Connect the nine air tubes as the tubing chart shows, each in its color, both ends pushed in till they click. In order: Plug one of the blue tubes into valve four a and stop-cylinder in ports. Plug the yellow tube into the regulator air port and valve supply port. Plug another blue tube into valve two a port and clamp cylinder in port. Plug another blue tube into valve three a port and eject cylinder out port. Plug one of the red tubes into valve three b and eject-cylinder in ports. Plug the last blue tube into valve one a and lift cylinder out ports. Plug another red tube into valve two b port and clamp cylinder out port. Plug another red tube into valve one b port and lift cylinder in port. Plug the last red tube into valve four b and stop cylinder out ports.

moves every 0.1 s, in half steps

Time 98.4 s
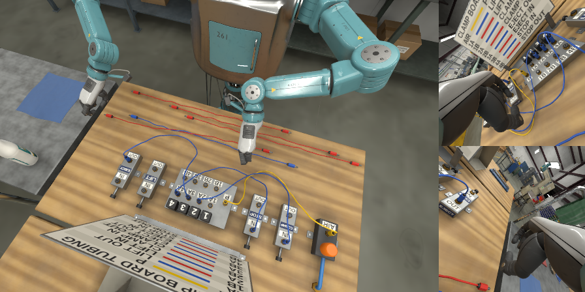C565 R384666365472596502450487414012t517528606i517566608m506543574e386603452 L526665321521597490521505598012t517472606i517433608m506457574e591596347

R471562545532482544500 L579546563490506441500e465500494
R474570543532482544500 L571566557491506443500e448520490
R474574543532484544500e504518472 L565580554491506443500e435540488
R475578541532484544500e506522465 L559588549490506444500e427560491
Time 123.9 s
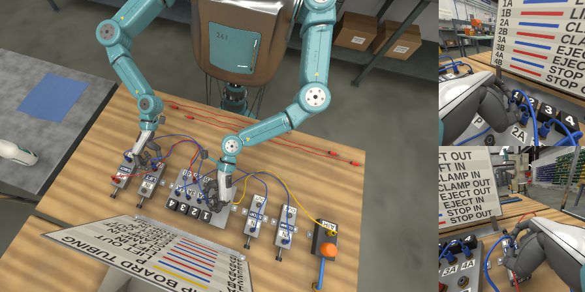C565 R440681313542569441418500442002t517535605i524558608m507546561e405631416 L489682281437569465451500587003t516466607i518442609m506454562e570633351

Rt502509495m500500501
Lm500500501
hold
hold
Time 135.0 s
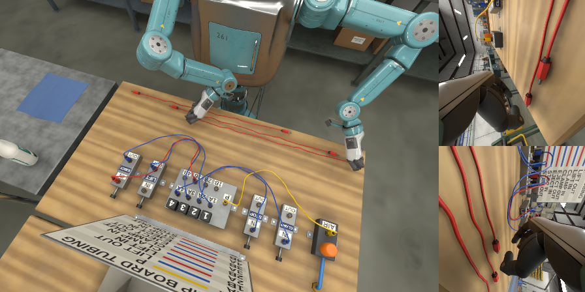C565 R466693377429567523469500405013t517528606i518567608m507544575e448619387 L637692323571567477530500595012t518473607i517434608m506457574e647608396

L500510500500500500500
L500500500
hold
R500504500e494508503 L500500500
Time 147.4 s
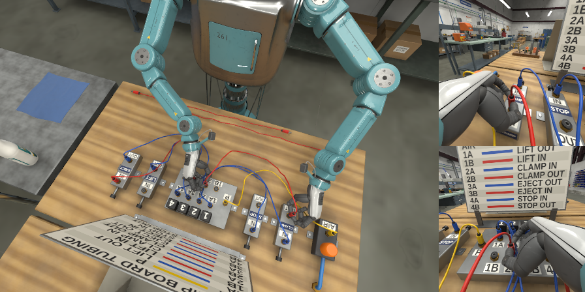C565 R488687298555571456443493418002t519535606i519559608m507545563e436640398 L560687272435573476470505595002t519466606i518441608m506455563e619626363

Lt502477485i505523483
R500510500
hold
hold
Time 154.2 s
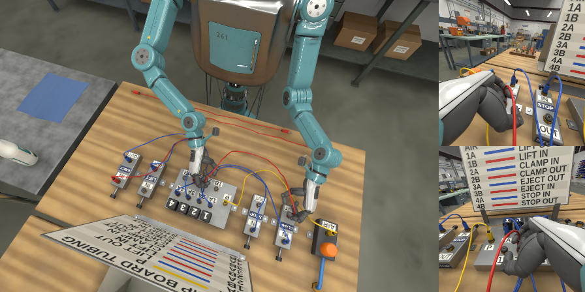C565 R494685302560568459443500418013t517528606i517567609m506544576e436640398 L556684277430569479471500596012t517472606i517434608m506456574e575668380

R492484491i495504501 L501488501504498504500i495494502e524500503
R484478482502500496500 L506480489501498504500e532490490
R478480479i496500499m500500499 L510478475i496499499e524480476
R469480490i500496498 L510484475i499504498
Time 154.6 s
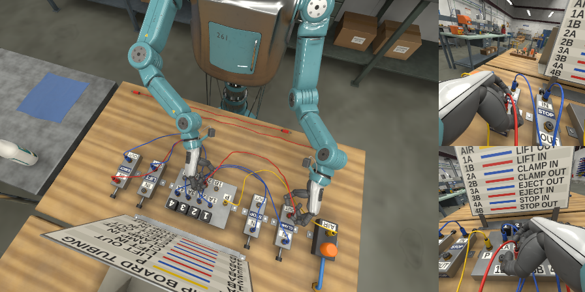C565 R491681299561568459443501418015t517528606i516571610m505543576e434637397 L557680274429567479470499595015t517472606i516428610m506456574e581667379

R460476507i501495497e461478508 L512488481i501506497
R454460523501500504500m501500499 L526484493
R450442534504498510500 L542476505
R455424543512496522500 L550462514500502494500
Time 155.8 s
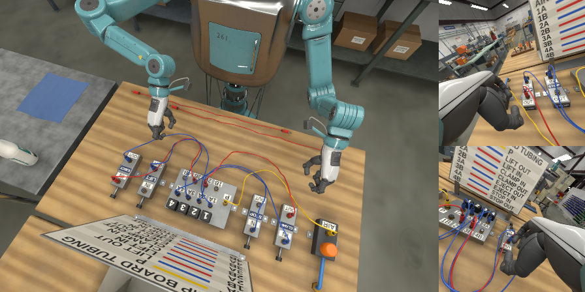C565 R452663341513598486453494412012t517528606i517567608m506543574e401609414 L570663298474596486489511599012t517472607i517433608m506456574e598665381

R426522594520494536500e467482549 L495524586501514453500
R425526593518494538500e469484550 L496530585502512455500
R426528591519494539500e472490547 L496534585502512455500
R426530591519494539500e475498547 L496536582502514455500
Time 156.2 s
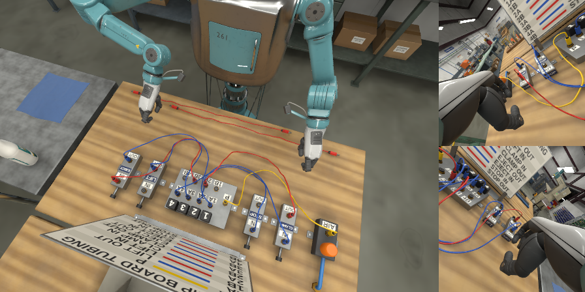C565 R436669361487599499458493409012t517528606i517567608m506543574e394606425 L570669317506599487501513599012t517472607i517433608m506456574e605667391

R428528590518494538500e476498548 L496534582501514453500
R426528591518494538500 L496534582499512455500e516508542
R428530593520494536500 L496536585501512456500e512508540
R429532592520494536500 L495538583502512455500e514504536
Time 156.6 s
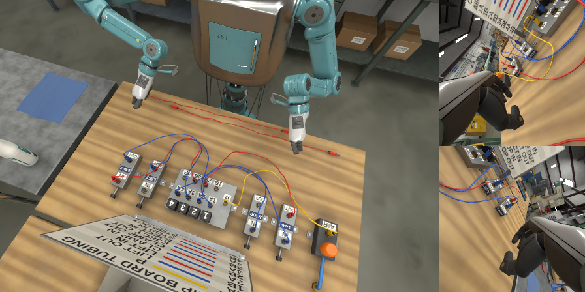C565 R419674381461591510464495407012t517528606i517567608m506543574e390606436 L571676334537592485515511598012t517472607i517433608m506456574e609668399

R432536592518494538500 L496542582501512453500e517500531
R433540593518494538500 L496544582501512453500e507506540
R437546595518496535500e491542568 L499546582502512455500e491518562
R445552591517496533500e495554572 L499548576500510462500e488520573
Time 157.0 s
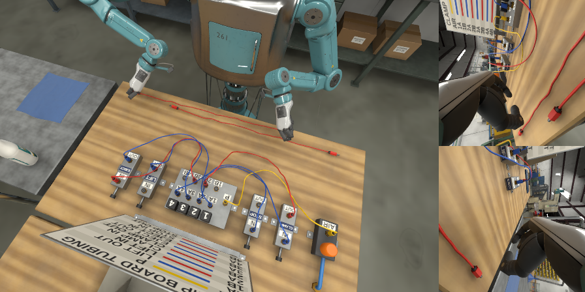C565 R405683401438576519469498405012t517528606i517567608m506543574e387611449 L571684351563575480526503596012t517472607i517433608m506456574e611670409

R451556585514496530500e501552564 L501550567500508467500e491514576
R469552558509496522500e504538540 L502544544501504480500e492508569
R489542529 L505534523e492504556
R500526508501500501500 L504520507e496502534
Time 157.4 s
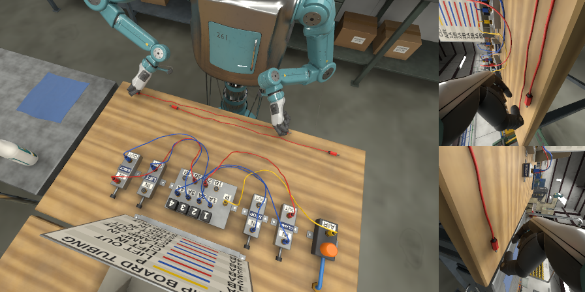C565 R399692412428567521472499404012t517528606i517567608m506543574e387620458 L572692360571567479529500596012t517472607i517433608m506456574e609672423

R501512501 L501508501500500500500
hold
hold
R501512499 L500514500e494502517
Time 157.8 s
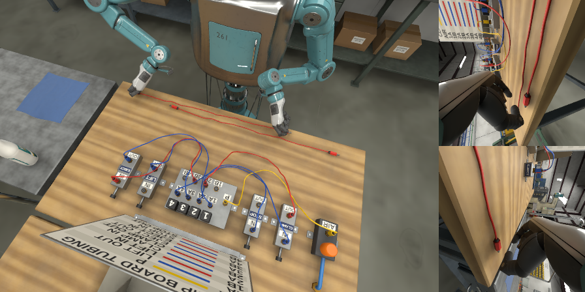C565 R399693412429567521471500404012t517528606i517567608m506543574e388621458 L572693360571567478529500596012t517472607i517433608m506456574e609672425

R503526497 L500528500e489504532
R501534499 L500534503e492502527
R501534501 L500532503
R500528500 L500528500
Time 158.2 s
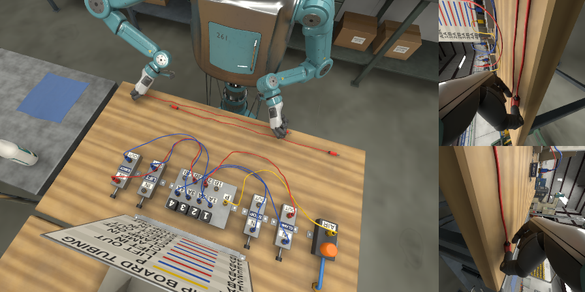C565 R399700412429567521471500404012t517528606i517567608m506543574e389624455 L572700360571567479529500596012t517472607i517433608m506456574e607672430

R501522499 L500522500
L500512500
R500504500
Ri501498499 Lt501500499i501503499
Rt501503499i501495499m500500497 Lt501496498i501507497m500500497
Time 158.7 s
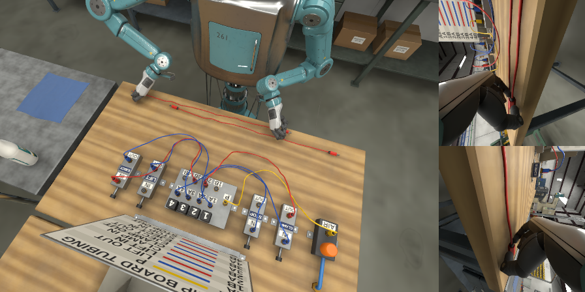C565 R399701412429567521471499404012t516528606i517566607m506543574e389625454 L572701360571567478529501596012t517472606i517434607m506456574e607672430

Rt501507498i501492497 Lt502492497i502510496
Rt501508497i501492497m500500497 Lt501492498m500500497
R501500501t501507498i501494498m500500497 Lt501494499i501506499m500500497
Ri501495499m500500497 L501500501m500500497
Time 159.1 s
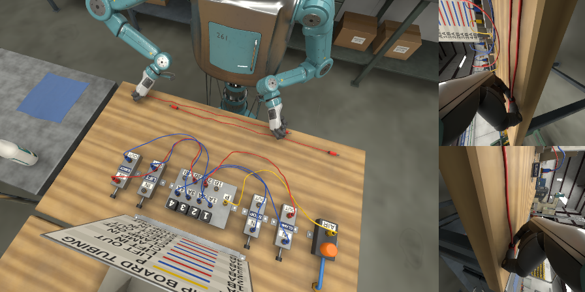C565 R399702412429567521471500404004t517533605i518561605m506543570e389625454 L572701360571567478529501596004t517467605i518439605m506456570e607672430

R500500500t501504499i501496499m500500497 Li501506499m500500497
Rt501502500i500497500m500500497 L501502501501500499500t501494498i501507498m500500497
Rt501503499i500497499m500500497 Lt501493498i501508498m500500497
Ri501496499m500500497 Lt501493497i501508497m500500497
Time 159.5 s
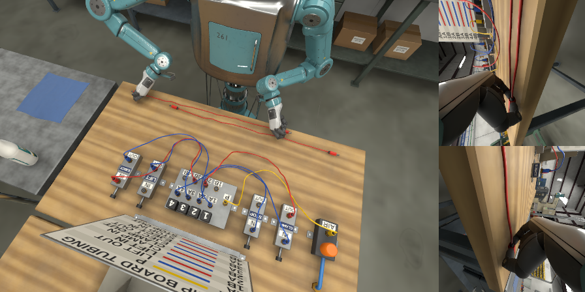C565 R399701412429567521471500404004t517533605i518561607m506543566e389625454 L572701360571567478529500596003t517467606i518440607m506456566e607672430

Rt501504498i501495498m500500497
Rt501505498i501494498m500501498 Lt501492497i502509497m500499498
Ri501493497m500501498
Rt501507497i501492497m500501499
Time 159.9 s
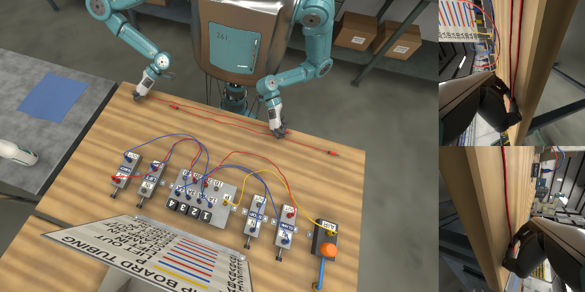C565 R399701412429567521471500404004t517533605i518560607m506544563e389625454 L572701360571567478529501596004t518467606i519440608m506456563e607672430

hold
Rt501510496i502489495 L501504501t501489495i501511495
R499496501t502517491i503483490m500500501 L501498501t502482490i503518489m500500501
R499488501t503522487i505479486 L501490501t503476485i504522485
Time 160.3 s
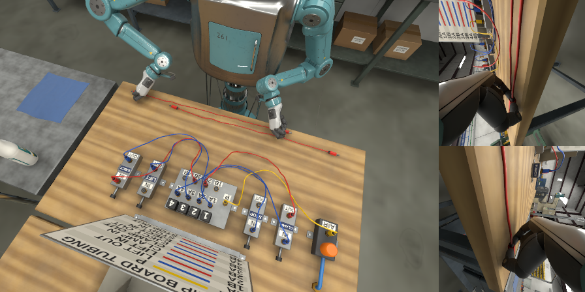C565 R399701412429567521471500404004t517533606i519560607m506545563e389625454 L572701360571567478529500596004t517467606i518441608m506455563e607672430

R499480499t503521487i504480487 L503482500t503477486i505521486m500499500
R499476499t502518490i502483490m500501498 L501478499t502481489i503518489m500499498
R499478501500500500500t502515492i503486492 L500478500t502485492i503514492m500499497
R499482501t501512494i502489495 L500480500t501488493i502511493m500500498
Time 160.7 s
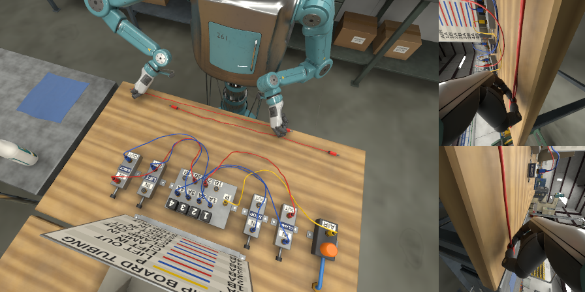C565 R399697412429567521471500404004t518533607i518559607m506546562e388623456 L572697360571567479529500596004t518467607i518441608m506454562e607673430

R499490501
R500496500 Lm500500501
hold
hold
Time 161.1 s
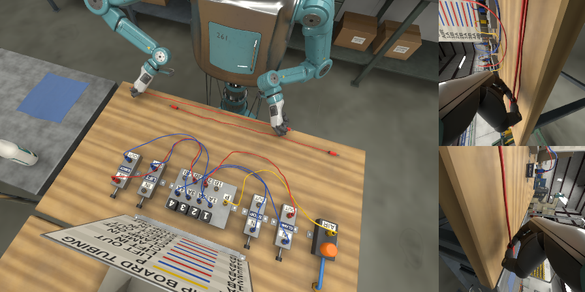C565 R399695412429567521471500404005t518533607i518559608m506546562e388622457 L572695360571567479529500596004t518467607i519441608m506454562e607673429

hold
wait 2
R500514500 L500514500
R500528500 L500528500
R500530500 L500528500
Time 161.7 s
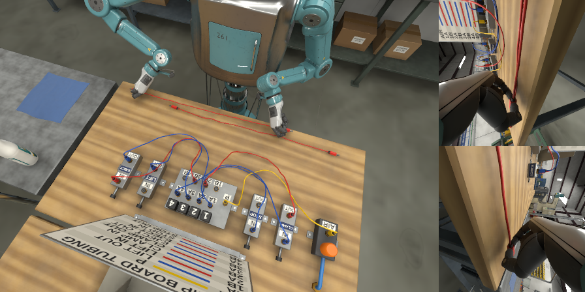C565 R399698412429567521471500404005t518533607i518559608m506546562e388624456 L572698360571567479529500596004t518467607i519441608m506454562e607673430

R500522500 L500522500
R499516501 L500516500
R499512501 L501512501
R500510500t501513493i503488493m500499501 L501510501t502486493i502513493
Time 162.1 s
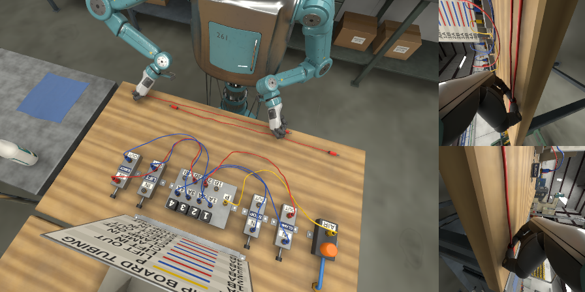C565 R399701412429567521471499404004t517533607i518559608m506546562e389625454 L572701360571567478529501596004t517467607i519441608m506454562e607672430

Rt502515492i503486491 L500510500t502484492i503515492
Rt502518490i503484490 Lt502482490i503517490
Rt502519489i501483490 Lt503479488i504519488
Rt504521487i504481488 Lt504477486i505521486
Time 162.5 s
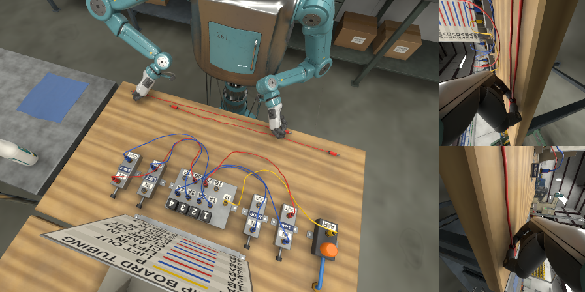C565 R399701412429567521471499404003t516534606i518558607m506545562e389626454 L572701360571567478529501596004t517467607i518441608m506454562e607673431

R499506501t505523485i505480486 Lt504475484i505523484
R499500501 L501502501
R499490501 L501496501
R499480501e496484504 L501486499
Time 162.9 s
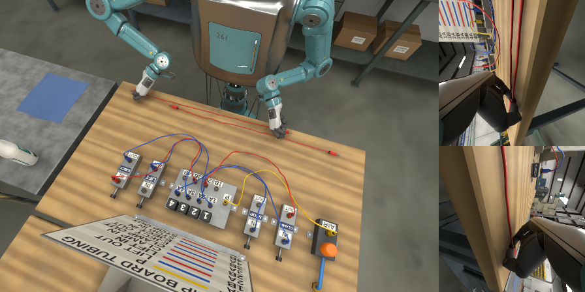C565 R399701412429567521471500404003t518534607i518558607m506545563e389625455 L572701360571567479529500596004t517467607i518441608m506454562e607673431

R502468496499500499500t502522485i504481487 L500476497500500500500t504476485i505522485
R507446469492504488500t501519488i503484491m500501499 L488460487498496510500t503480487i504518488m500500499
R513426440484510477500t500515491i503488493m500501498 L470446473498492521500t502484490i503515491e465520470
R517414420479512471500t499511493i501491495m500501499 L452434457496488531500t500487493i502511494e434528457
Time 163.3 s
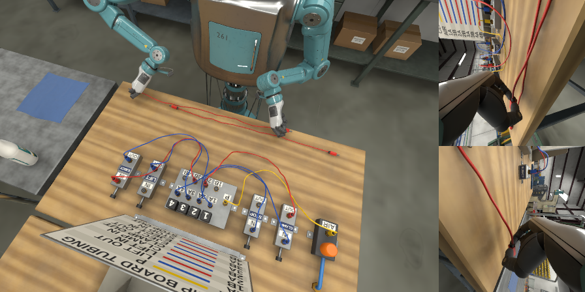C565 R401690406436574519468497405003t518534607i520558607m506545562e387619457 L569693357566572480526503597004t519467608i518442608m506454561e603674427

R518416410476512468500 L443430446494484538500e406530456
R523422403475512466500t501511494m500500501 L436430442495482542500m500500501
R525432399475512466500 L435436440494482544500
R528444394475512466500 L432444437492482542500
